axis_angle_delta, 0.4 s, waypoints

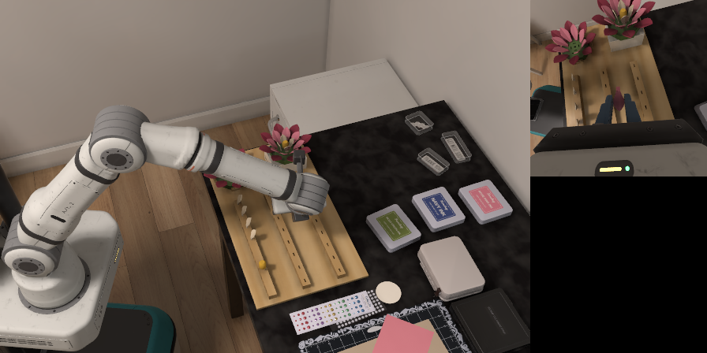R 600 170 82, -17 52 -84, 96 26 -3, 20. Base. Camera 642 -741 1258, -7 64 -76, 100 9 -2

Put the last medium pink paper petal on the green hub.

position: -8.0 5.4 2.8; rotation: -0.97 -0.14 -0.21 25.0; gripper: 1.7
base: -0.1 0.0 0.0
